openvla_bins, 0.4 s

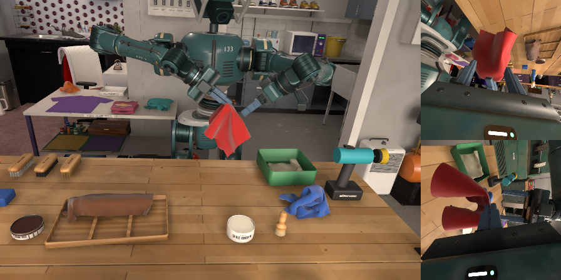R 54 -121 926, 78 56 28, 63 -71 -31, 2. L 125 -98 906, -64 47 61, -50 35 -79, 62. Base. Camera 604, 6 -90 -43

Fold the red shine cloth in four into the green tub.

128 128 128 128 128 128 0 119 139 128 126 152 138 145 128 128 128
